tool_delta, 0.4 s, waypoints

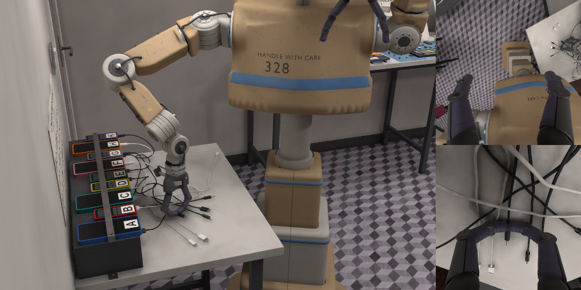R -138 870 1289, -1 100 -6, 66 5 75, 0, tips 0 -8 130, 0 7 130. L 328 311 1220, 0 100 0, -99 0 15, 126, tips 0 75 146, 0 -74 147. Base. Camera 870, -1 44 90, 100 2 0

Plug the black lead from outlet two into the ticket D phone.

R500499472500501515500t500507496i500488493 L500500500500500500500 B500500500
